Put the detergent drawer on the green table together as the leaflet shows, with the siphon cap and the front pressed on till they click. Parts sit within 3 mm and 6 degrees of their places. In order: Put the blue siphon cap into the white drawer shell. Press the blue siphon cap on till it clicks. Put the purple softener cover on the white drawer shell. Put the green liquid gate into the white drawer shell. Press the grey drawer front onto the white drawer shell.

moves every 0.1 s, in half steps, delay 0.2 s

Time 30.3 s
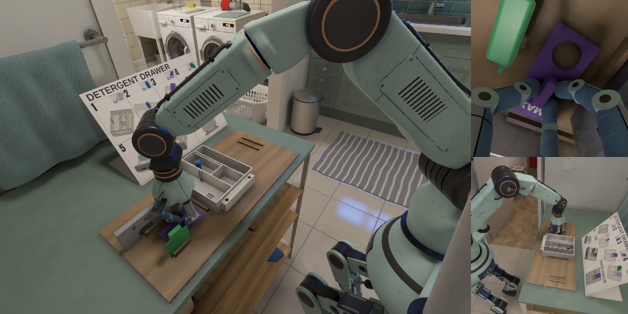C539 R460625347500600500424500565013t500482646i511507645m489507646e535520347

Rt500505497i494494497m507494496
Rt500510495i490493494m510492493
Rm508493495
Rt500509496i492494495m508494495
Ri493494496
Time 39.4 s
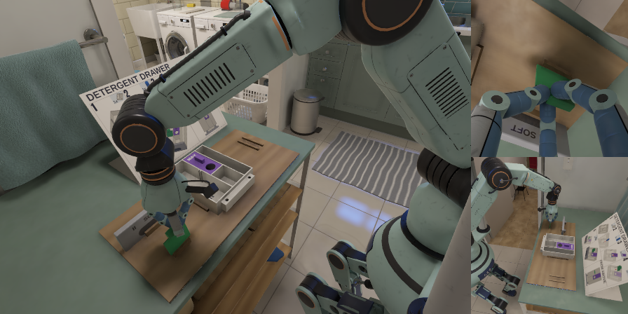C539 R463608330500600500439500421005t500492645i511504646m488504645e543512341

R506444584503500503500i485497492
R506466599t500504498m515498493
R507484608502500501500
R506496610504500501500
R507504608503500503500
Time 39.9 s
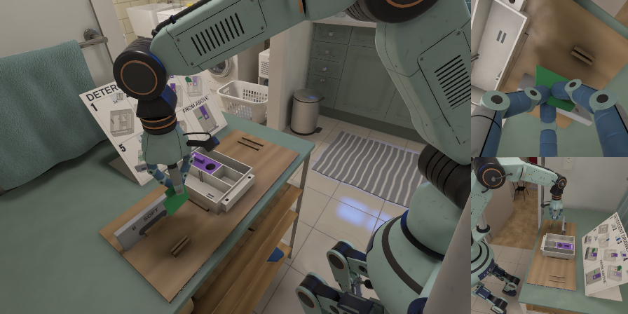C539 R464593350498600501439500421005t500492644i511505646m489505646e549509349

R506512601t500503498
R504522577502500501500i485497492m516498492
R504530545
R503526519t500503499i484498492
R500514504502500501500t500502499
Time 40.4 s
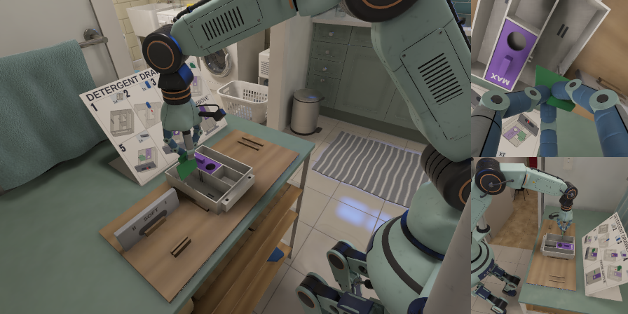C539 R465597375497600502439500421006t500492644i511505646m489505646e549511357

hold
hold
Rt500502499
R501502503497500501500
R502504505491502505500
R505506509489502506500t500501499m517498491
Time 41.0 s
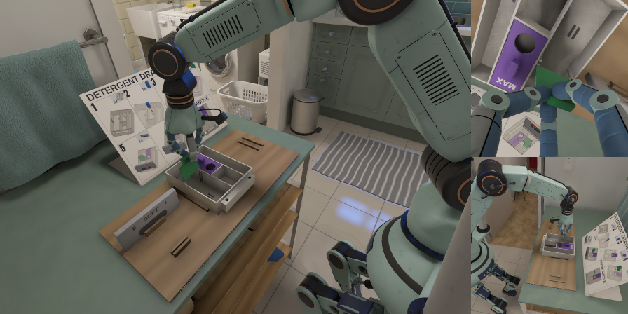C539 R466599377496600503439500420006t500492644i511505646m489505646e548511357

R506508507490502505500
R501510503t500501500i483498492
R500512500497500501500
R501512498i483499492
R500510500
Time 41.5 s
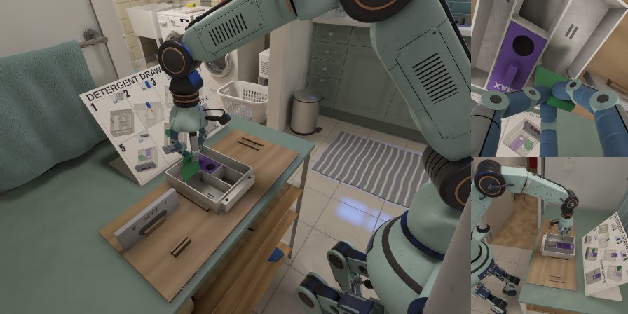C539 R466602378493600496438492422006t500491645i511505646m489505645e549511359

R500510500
R500512500
R500512500
R500512500
R500510500
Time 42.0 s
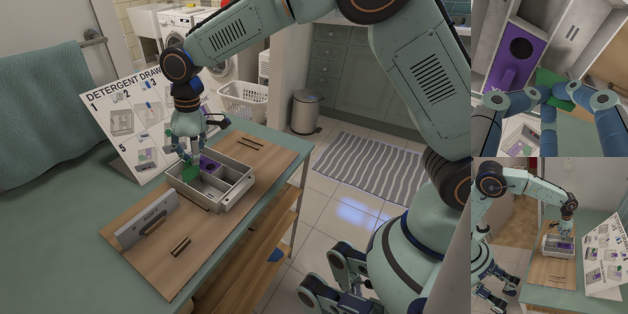C539 R466605378493600495439492422006t500492645i511505646m489505645e549512359

R500510500i483498492
R500510500
R500512500
R500512500
R500510500
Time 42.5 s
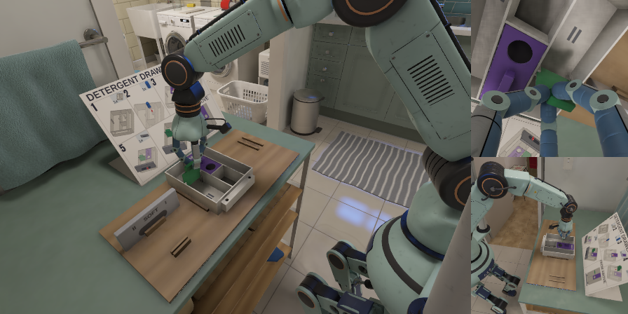C539 R466608378492600495439492422006t500492645i511505646m489505645e548512360

R500510500
R500512500
R500512500
R500512500
R500512500
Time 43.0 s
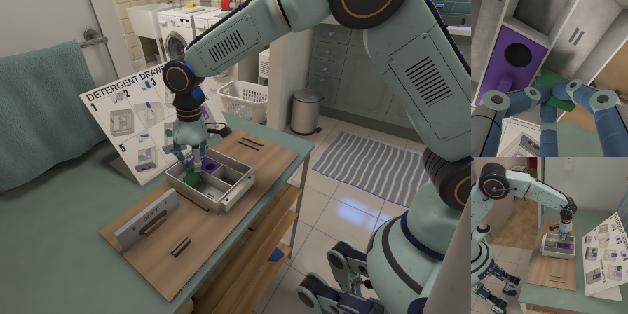C539 R466611378493600495439492422006t500492645i511505646m489505645e547513360

R500508500t500500499
R500504500
Rt500500501
Rt500500501
Rt500507497i487493493m512494494
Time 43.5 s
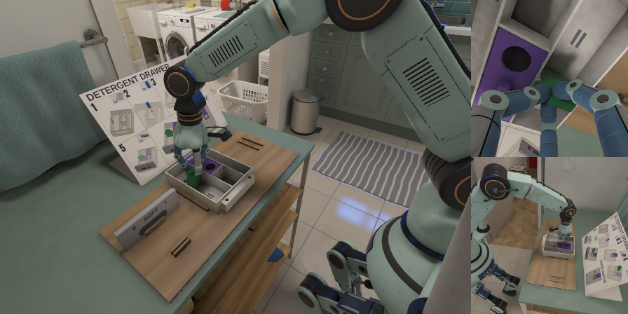C539 R466613378492600495439492422006t500491645i511505646m489505645e546514360

R500500500t500505496i488494493m511495494
R500498500t500497499i496499497m503500497
Rt500487501i506506500m494506500
R500498500t500484502i511509501m490508501
R498490499t500486502i511509501m490508502
R499472497500502500500i507505501
R492462488501514498500i503501501m497502501
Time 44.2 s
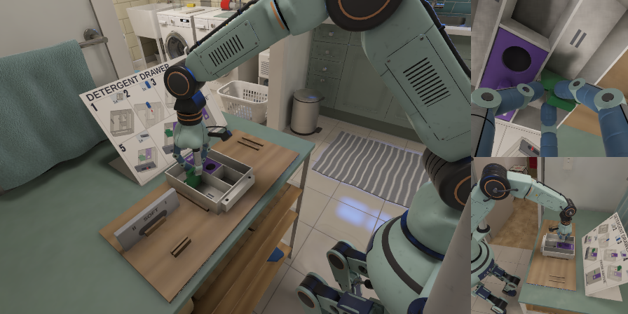C539 R466612378493600495439492422026t500479646i518510646m482510646e547513360

R479462472499536497500
R467472459498554495500
R464482454498562495500i499500500m501500500
R465492452498566495500
R465496452498568495500
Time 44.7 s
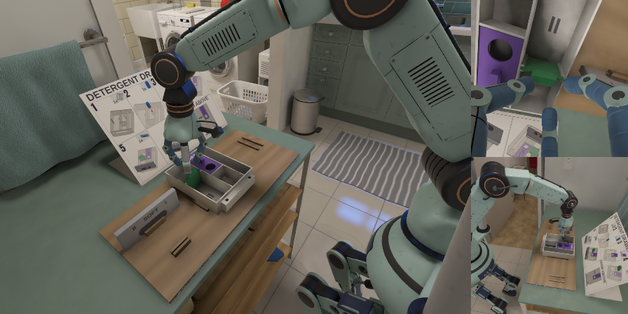C539 R461604371494600497417493444036t500474646i523513647m477513647e544514356

R463500451498568495500
R463500453500566496500
R464502454500568496500
R465506452500568496500
R464508454501566496500
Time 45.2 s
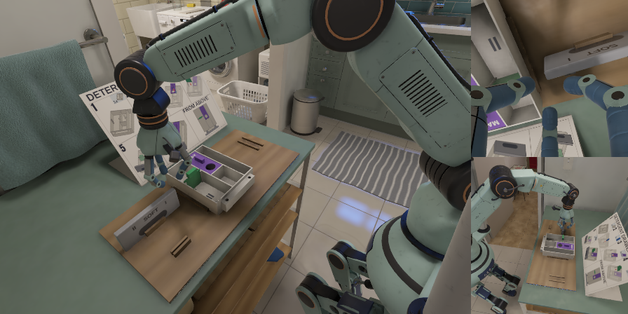C539 R451603358497600498400497504035t500474646i522513647m478513647e536521350

R464512454501564496500
R469518458501554498500
R476522467500534500500
R483520478500518500500
R491512490
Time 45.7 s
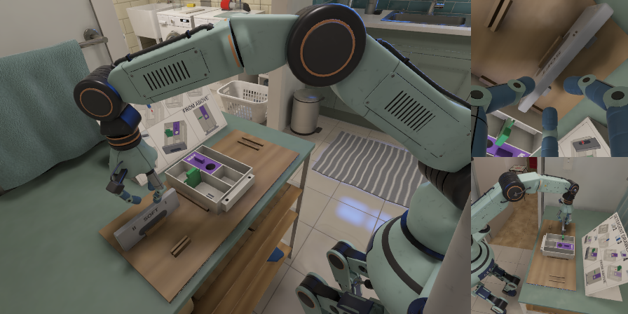C539 R442606346500600500418500557035t500474646i522513647m478513647e527530344

hold
hold
hold
hold
R499518502
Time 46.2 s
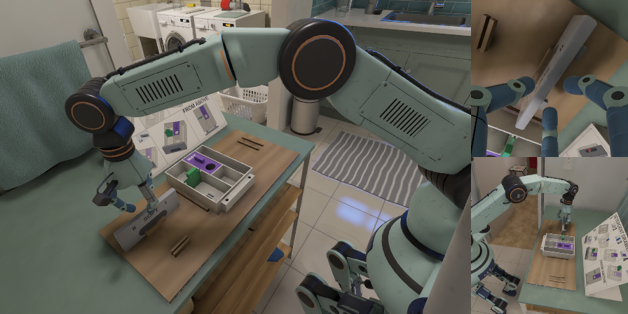C539 R441608344500600500421500561035t500474646i522513647m478513647e526532344

R499538504
R499538504500502500500
R499524502
R500512500
hold
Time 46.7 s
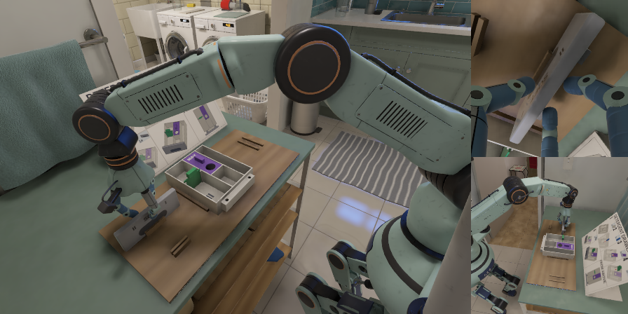C539 R441615345500600500421500561035t500474646i522513647m478513647e525534344

hold
hold
Rt500511500i490494500m510494500
hold
Rt500506500i495497499m505497499
Rt500506497i491494495m509494495
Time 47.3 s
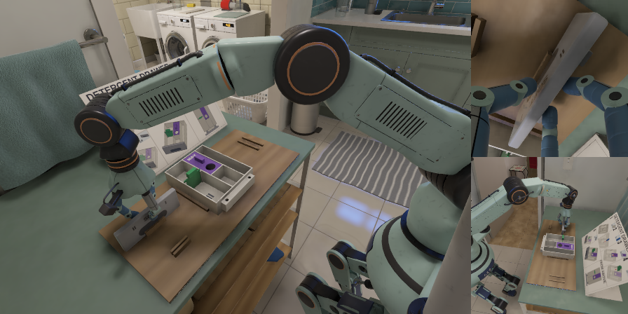C539 R440616344500600500421500561021t500481647i516510647m484510647e525534344

Rt500514493i483489489m517489489
Rt500521488i476485483m524485483
R500494500t500521488i481486486m518486486
R500484500t500523487i486486489m513486490
R499466502t500522488i487486490m512486491
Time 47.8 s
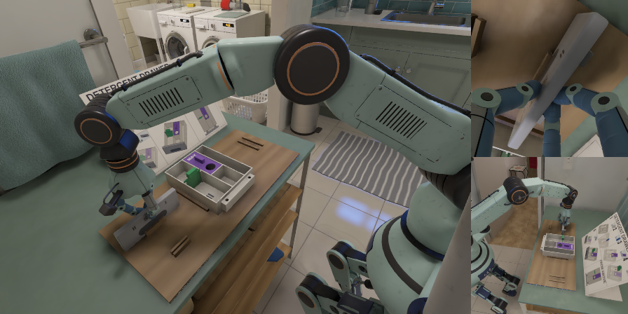C539 R441615344500600500421500561008t500483646i506507643m494507643e525534344

R504446501i488485490m511485491
R516428504
R534416511i489484489m511484490
R559424519
R580442525i489483490m510484490
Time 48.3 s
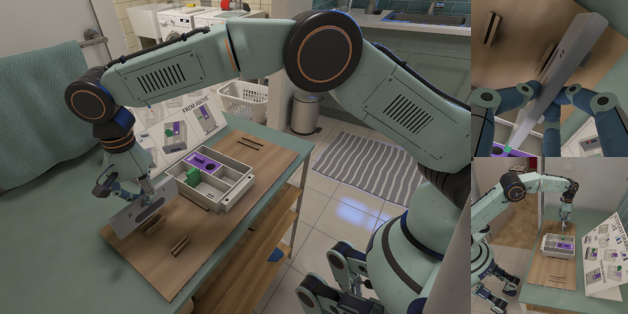C539 R444600346500600500421500561008t500482646i506507643m494507643e530526345

R594466528500498500500
R602484531t500523487i490483490m509483490
R603494532500500500500
R605498533i491483490m508483491
R603502532
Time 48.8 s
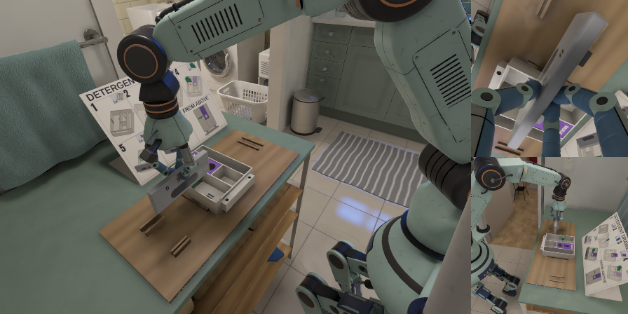C539 R470591354499600500421499561008t500482646i506506643m494506643e553505349

R602508531t500524486i492483490m507483491
R594524528500500500500
R580542525i493483491m506483492
R554550517
R525546508i494482492m505483493
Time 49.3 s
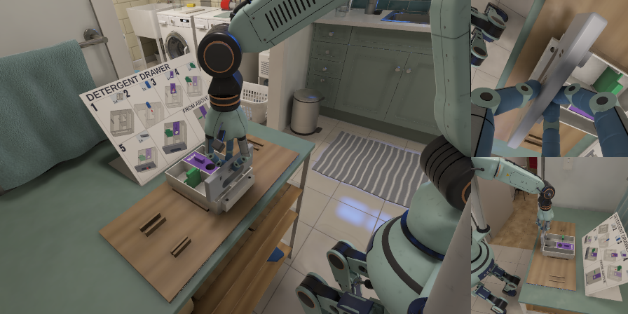C539 R496597362498600500421498561008t500482646i506506643m494506643e574496351

R507532503
R502514501
Rt500525485i495482492m504483493
hold
hold
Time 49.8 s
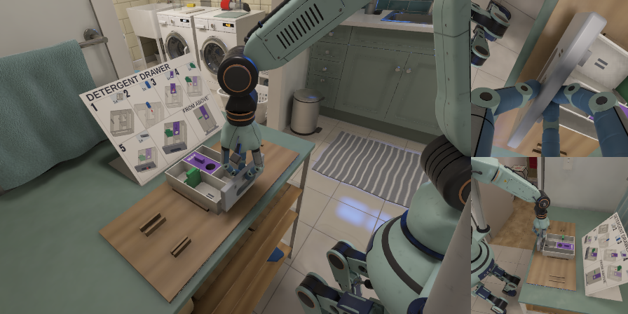C539 R499604363498600500421499561008t500481646i507506644m494506644e573496352

R498502499501500498500
R496506499
R496510500500500496500
R497510501
R500512500
R503512499
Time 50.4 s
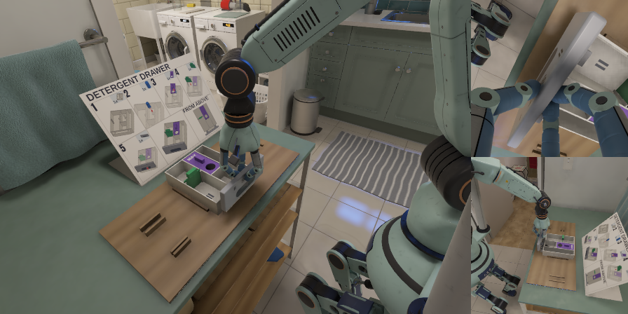C539 R498606363501600500421500561008t500481646i507505644m494506644e570497352

R500510500
R500510500t500526484i496483492
R500510500
R500510500
R500512500
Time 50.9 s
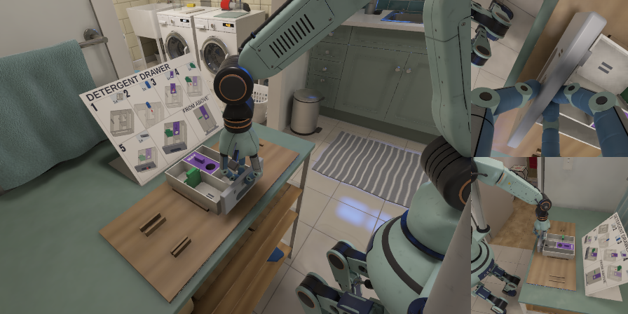C539 R499609363501600500421501561008t500481646i507506644m494506644e569498352

R500512500
R500510500
R500510500
R500510500
R500510500
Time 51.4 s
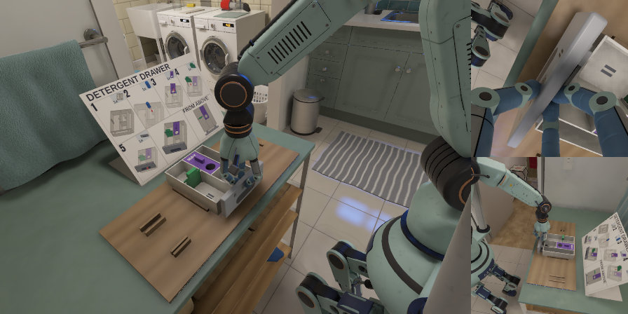C539 R498612363501600500421501561008t500481646i507506644m494506644e567499353

R500508500
R501508498
R501510498
hold
hold
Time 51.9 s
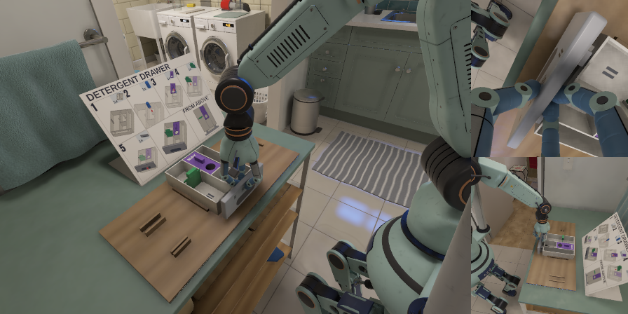C539 R498613363501600500421500561008t500481646i507506643m494506643e566499353

R501506498t500519490i496488496m503488496
R501502498t500506498i499496499m501496499
R501500498t500499500i501501500m499501500
R501498498t500497500i503501500m497501500
R501482498t500495500i506503500m494503500
R501460498t500481500i523510502m477511502
R506430496i529513501m471513501
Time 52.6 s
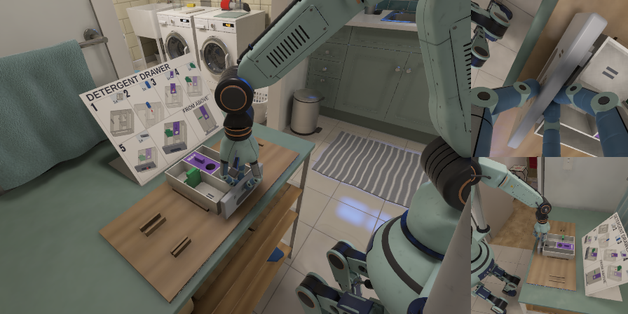C539 R498613363501600500421501561013t500479646i508508644m492508644e567499353

R513410490t500489500i520509502m480509502
R528410479500500500500i508504501m492504501
R540422470m499500501
R540442470
R531466476
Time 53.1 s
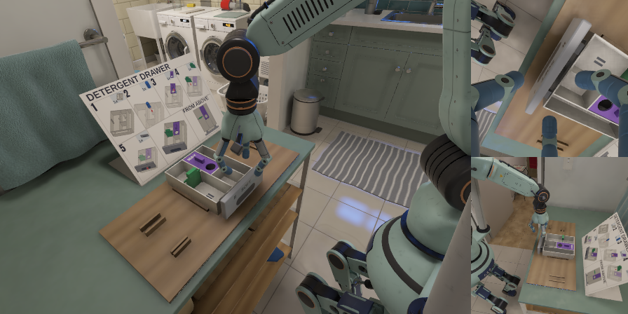C539 R503592359500600500421500561061t500462647i534519646m467520646e583493349

R516486487
hold
hold
hold
R500500500
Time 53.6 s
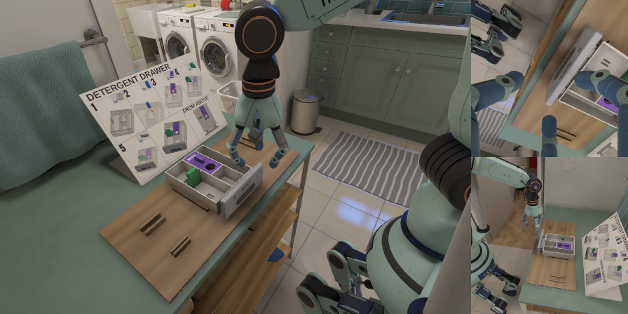C539 R508586355500600500421500561060t500462647i533519646m467519647e588491348

hold
hold
hold
hold
hold
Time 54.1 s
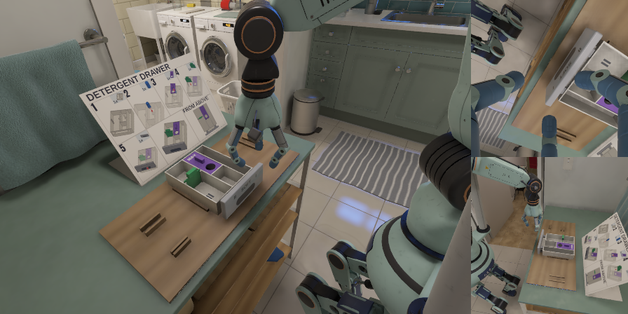C539 R508586355500600500421500561060t500462647i533519646m467519647e588491348

hold
hold
hold
hold
hold
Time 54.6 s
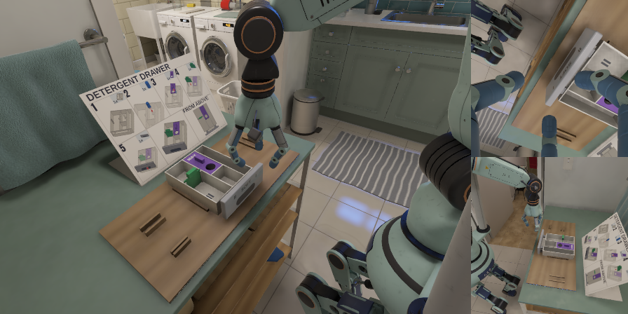C539 R508586355500600500421500561060t500462647i533519646m467519647e588491348

done
